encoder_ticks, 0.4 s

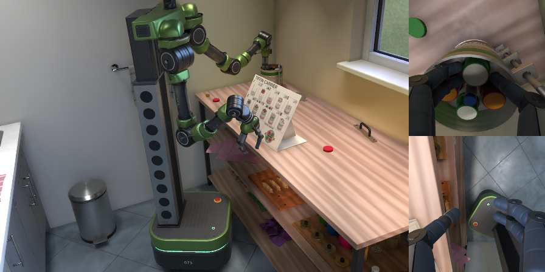R joints 31 -3 135 38 -108 135, 395 -336 901, -1 0 -100, -83 -56 1, 48, tips 0 -33 146, 12 32 146, -12 32 147. L joints 50 42 71 -21 -81 -148, 482 751 923, -1 -2 -100, 10 99 -2, 39, tips 0 28 145, 12 -28 147, -12 -28 146. Torso joints 559. Base. Camera 452 -1870 1762, -15 88 -45, 99 12 -9
2405,2016,3580,2477,815,3581,48,0,-33,146,12,32,146,-12,32,147,2612,2528,2857,1805,1130,359,39,0,28,145,12,-28,147,-12,-28,146,559,0,0,2048

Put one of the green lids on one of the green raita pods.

2405,2015,3580,2477,816,3580,49,0,-34,146,12,32,147,-12,32,147,2606,2522,2968,1802,1029,331,41,0,30,146,12,-29,147,-12,-28,146,559,0,0,2048
